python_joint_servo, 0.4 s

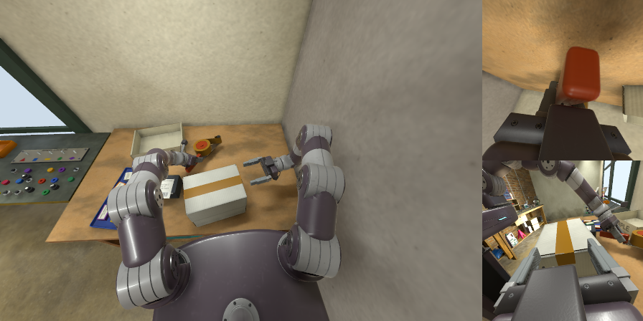R joints 19 60 20 83 -118 -94 14, 415 -100 228, -16 99 -6, 99 16 0, 94. L joints 10 61 41 39 -105 -34 -106, 650 166 75, 49 -46 -74, 57 81 -13, 26. Torso joints 788. Base. Camera 19 -10 866, 59 -8 -80, -13 -99 0
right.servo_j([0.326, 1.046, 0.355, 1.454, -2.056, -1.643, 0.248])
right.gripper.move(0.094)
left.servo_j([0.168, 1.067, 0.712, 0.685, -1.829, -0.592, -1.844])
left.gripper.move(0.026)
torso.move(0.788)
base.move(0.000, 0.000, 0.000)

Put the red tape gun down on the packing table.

right.servo_j([0.326, 1.046, 0.356, 1.455, -2.058, -1.644, 0.246])
left.servo_j([0.138, 1.286, 0.639, 0.514, -1.844, -0.576, -1.977])
left.gripper.move(0.000)
